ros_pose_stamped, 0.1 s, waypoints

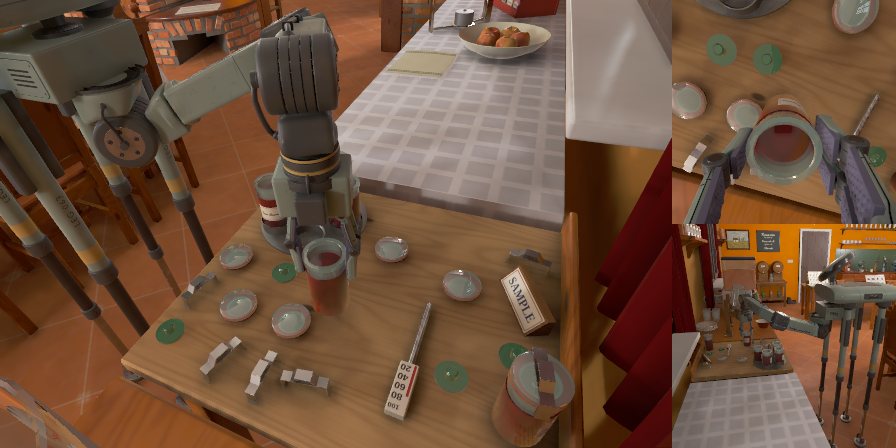R 708 -146 132, 1 0 -100, 94 33 1, 57. Base. Camera 888 -457 504, -34 67 -66, 91 40 -7
pose: {position: {x: 0.7077, y: -0.1464, z: 0.1316}, orientation: {x: 0.578, y: 0.816, z: 0.001, w: 0.005}}
gripper: {position: 0.0572}
base: {forward: 0.0000, left: 0.0000, turn_left: 0.000}

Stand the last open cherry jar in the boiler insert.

pose: {position: {x: 0.6786, y: -0.1045, z: 0.1316}, orientation: {x: 0.601, y: 0.800, z: 0.000, w: 0.003}}
gripper: {position: 0.0504}
base: {forward: -0.0005, left: 0.0001, turn_left: 0.000}
